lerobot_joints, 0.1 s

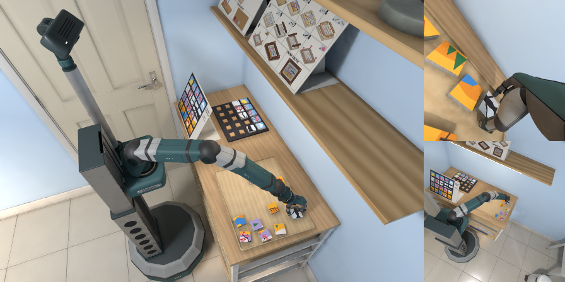R joints 32 72 58 10 -26, 696 -399 26, -6 -28 -96, 98 -19 0, 37, tips 15 11 124, 15 82 125, 7 44 74. Torso joints 677. Base. Camera 178 -784 1227, 19 62 -76, 93 -35 -6
{"j1.pos": 32.0, "j2.pos": 71.8, "j3.pos": 58.4, "j4.pos": 9.7, "j5.pos": -26.4, "grip.pos": 39, "thumb_x.pos": 15.5, "thumb_y.pos": 11.1, "thumb_z.pos": 124.2, "index_x.pos": 15.4, "index_y.pos": 82.3, "index_z.pos": 125.2, "middle_x.pos": 6.5, "middle_y.pos": 43.9, "middle_z.pos": 74.4, "t1.pos": 677.2, "forward.pos": 0.0, "left.pos": 0.0, "turn_left.pos": 0.0}

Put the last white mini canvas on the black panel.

{"j1.pos": 32.0, "j2.pos": 72.5, "j3.pos": 58.0, "j4.pos": 9.3, "j5.pos": -26.4, "grip.pos": 39, "thumb_x.pos": 15.4, "thumb_y.pos": 11.0, "thumb_z.pos": 124.2, "index_x.pos": 15.4, "index_y.pos": 81.7, "index_z.pos": 125.2, "middle_x.pos": 6.5, "middle_y.pos": 43.9, "middle_z.pos": 73.7, "t1.pos": 677.2, "forward.pos": 0.1, "left.pos": 0.0, "turn_left.pos": 0.0}
